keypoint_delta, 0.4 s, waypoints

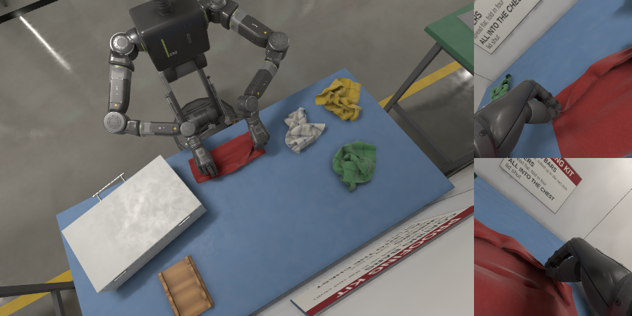R -177 1139 398, 25 84 -49, 39 -55 -74, 0, tips 15 39 126, 24 50 125, 7 50 127, -10 40 66, -22 39 60. L 22 1137 527, 1 100 -3, -48 3 88, 0, tips 15 -40 126, 25 -49 125, 6 -50 127, -10 -40 64, -21 -39 58. Base. Camera 2019, -6 92 38, 100 6 0

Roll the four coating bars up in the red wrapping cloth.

R498490504t503535485i495484493m497483490r500500495l501501496 L498489503498500503503499495t503465485i494515493m498517490r500500496l500500496 B500500500
